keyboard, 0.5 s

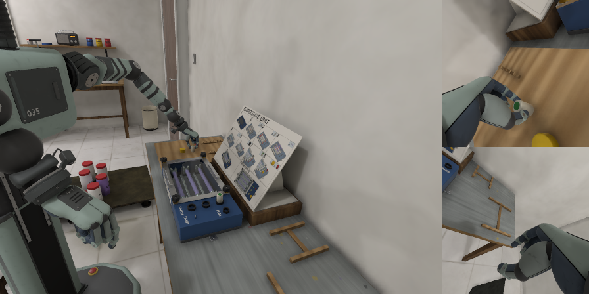R -209 334 304, 0 100 0, 98 0 -18, 23, tips 13 15 105, 13 64 106, 6 37 63, -8 34 55. L -138 535 1159, 0 100 0, -99 0 -10, 6, tips 13 -27 104, 13 -55 105, 5 -37 60, -8 -34 53. Base. Camera 1376, 2 42 91, 100 -4 0

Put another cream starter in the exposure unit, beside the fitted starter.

L> a1 r27 s1 x6 middle 0 0 -5 ring 0 0 -3
